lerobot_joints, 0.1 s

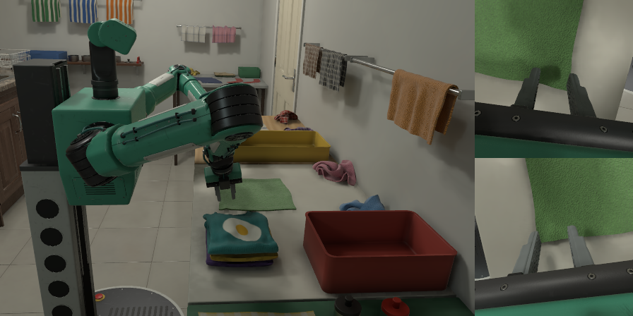R joints 119 29 -124 133 -99 40 14, 415 -29 50, 14 37 -92, 99 -1 15, 36. L joints 115 65 -122 138 -92 53 -20, 416 198 52, 16 -36 -92, -99 0 -17, 36. Torso joints 503. Base. Camera 315 -1192 610, 11 93 -34, 99 -10 3
{"right_j1.pos": 118.8, "right_j2.pos": 28.9, "right_j3.pos": -123.6, "right_j4.pos": 133.1, "right_j5.pos": -98.7, "right_j6.pos": 39.9, "right_j7.pos": 13.9, "right_grip.pos": 32, "left_j1.pos": 115.1, "left_j2.pos": 64.9, "left_j3.pos": -121.9, "left_j4.pos": 138.4, "left_j5.pos": -91.8, "left_j6.pos": 53.1, "left_j7.pos": -20.3, "left_grip.pos": 32, "t1.pos": 503.3, "forward.pos": 0.0, "left.pos": 0.0, "turn_left.pos": 0.0}

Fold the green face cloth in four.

{"right_j1.pos": 120.4, "right_j2.pos": 29.1, "right_j3.pos": -122.3, "right_j4.pos": 131.5, "right_j5.pos": -89.8, "right_j6.pos": 41.2, "right_j7.pos": 7.7, "right_grip.pos": 32, "left_j1.pos": 116.9, "left_j2.pos": 63.6, "left_j3.pos": -120.7, "left_j4.pos": 137.0, "left_j5.pos": -86.3, "left_j6.pos": 55.9, "left_j7.pos": -22.0, "left_grip.pos": 32, "t1.pos": 503.5, "forward.pos": 0.0, "left.pos": -0.1, "turn_left.pos": 0.0}
